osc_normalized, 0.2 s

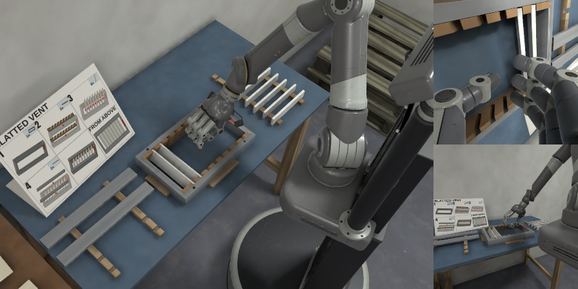R 490 27 91, 23 56 -79, 41 68 61, 16, tips 0 -21 176, 30 19 178, 0 19 178, -30 18 178. Camera 76 880 1392, 22 -54 -81, -89 -46 6

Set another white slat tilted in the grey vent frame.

[0.011, -0.323, 0.021, -0.069, 0.116, -0.299, 0.79, 0.000, 0.000, 0.000, 0.000, 0.000, 0.000, 0.000, 0.000, 0.000, 0.000, 0.000, 0.000]
